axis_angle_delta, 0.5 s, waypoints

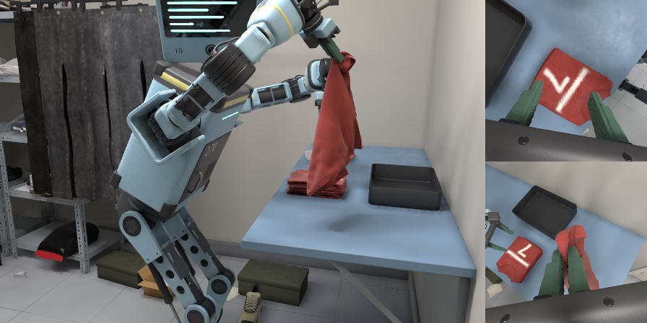R 518 -84 1333, 52 46 -72, 69 -72 4, 7. L 482 202 1085, 7 -16 -98, -94 -35 -1, 59. Base. Camera 646 -1427 1361, -29 93 -25, 96 29 0

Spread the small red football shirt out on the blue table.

right position: 0.4 -0.3 8.5; rotation: 0.54 -0.57 -0.62 18.7; gripper: 0.4
left position: 0.0 0.0 0.0
